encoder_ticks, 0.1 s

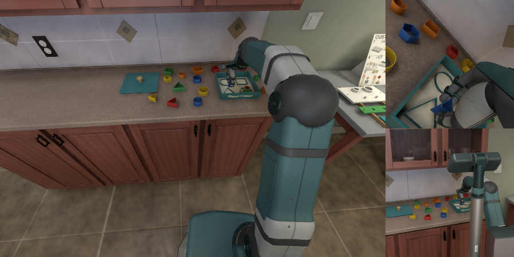R joints -5 27 78 38 -7, 709 63 986, 2 -7 -100, 98 17 0, 16, tips 15 31 124, 24 61 126, 6 63 125. Torso joints 478. Base. Head 6 50. Camera 17 181 1426, 64 7 -76, 11 -99 0
1996,2352,2935,2479,1970,16,15,31,124,24,61,126,6,63,125,478,0,0,2048,2117,2613

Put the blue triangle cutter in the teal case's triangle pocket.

1998,2355,2943,2469,1976,1,15,34,124,23,59,125,7,62,125,478,0,0,2048,2117,2613
